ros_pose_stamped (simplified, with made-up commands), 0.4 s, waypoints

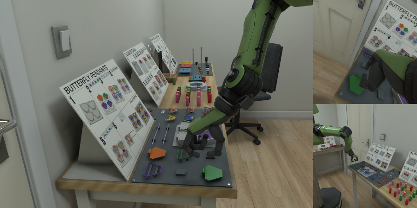R 350 -349 51, 0 15 -99, 97 -26 -4, 7, tips 18 31 106, 18 63 108, 6 43 74, -10 40 66. Base. Camera 497 256 421, -5 -94 -32, -100 7 -6
pose: {position: {x: 0.3498, y: -0.3494, z: 0.0509}, orientation: {x: -0.792, y: -0.606, z: -0.045, w: 0.058}}
gripper: {position: 0.0072}
thumb: {thumb_x: 0.0175, thumb_y: 0.0310, thumb_z: 0.1062}
index: {index_x: 0.0177, index_y: 0.0630, index_z: 0.1079}
middle: {middle_x: 0.0060, middle_y: 0.0435, middle_z: 0.0744}
ring: {ring_x: -0.0099, ring_y: 0.0402, ring_z: 0.0656}
base: {forward: 0.0000, left: 0.0000, turn_left: 0.000}

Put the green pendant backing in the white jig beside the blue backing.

pose: {position: {x: 0.3518, y: -0.3496, z: 0.0129}, orientation: {x: -0.791, y: -0.607, z: -0.045, w: 0.060}}
gripper: {position: 0.0074}
thumb: {thumb_x: 0.0176, thumb_y: 0.0308, thumb_z: 0.1063}
index: {index_x: 0.0174, index_y: 0.0630, index_z: 0.1078}
middle: {middle_x: 0.0057, middle_y: 0.0436, middle_z: 0.0738}
ring: {ring_x: -0.0099, ring_y: 0.0408, ring_z: 0.0652}
base: {forward: 0.0000, left: 0.0000, turn_left: -0.001}
